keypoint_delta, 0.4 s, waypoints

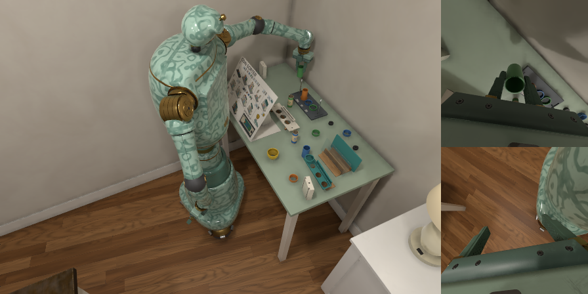R -264 1447 726, -40 91 7, 49 15 86, 110. L 405 1054 1465, 1 100 1, 77 0 -63, 36. Base. Camera 1956, -6 77 64, 100 8 0

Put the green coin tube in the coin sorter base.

R500500500 L520438442494500509503500489 B500500500
